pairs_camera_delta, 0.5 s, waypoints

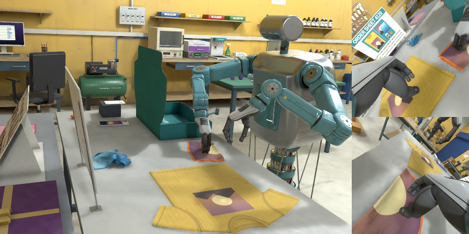R 130 140 1578, -5 96 26, 10 27 -96, 47, tips 15 16 124, 21 77 125, 4 77 125. L 223 79 1300, -5 96 27, 99 3 10, 26, tips 15 -26 124, 21 -68 126, 4 -67 125. Base. Camera 568, 5 -96 -27

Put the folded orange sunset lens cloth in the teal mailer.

R: position x=+0 y=+2 z=+1 grip=-15 thumb thumb_x=+0 thumb_y=+8 thumb_z=+0 index index_x=+0 index_y=-8 index_z=+0 middle middle_x=+0 middle_y=-8 middle_z=+0 | L: position x=+0 y=+0 z=+0 grip=+1 thumb thumb_x=+0 thumb_y=+0 thumb_z=+0 index index_x=+0 index_y=-1 index_z=+0 middle middle_x=+0 middle_y=+0 middle_z=+0 | base forward=+0 left=+0 turn_left=+0.0
